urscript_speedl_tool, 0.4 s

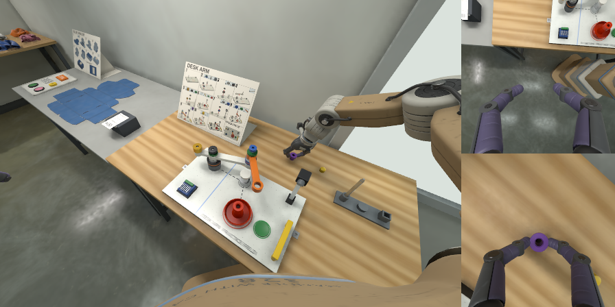R 283 579 496, -2 96 30, 100 0 6, 25, tips 0 -20 146, 0 22 146. L -422 240 174, 13 95 27, 89 0 -45, 50, tips 0 34 146, 0 -33 147. Base. Head -13 49. Camera 1429, 0 75 66, 100 0 0

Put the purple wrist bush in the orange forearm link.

speedl(in_tool([0.012, -0.017, -0.094, 0.00, 0.00, 0.00]), a=5) # right
rq_move(235) # right
set_thumb([0.000, 0.000, 0.000]) # right
set_index([0.000, 0.000, 0.000]) # right
speedl(in_tool([0.000, 0.000, 0.000, 0.00, 0.00, 0.00]), a=5) # left
rq_move(154) # left
set_thumb([0.000, 0.000, 0.000]) # left
set_index([0.000, 0.000, 0.000]) # left
set_base([0.000, 0.000, 0.000])
set_head([0.00, 0.00])
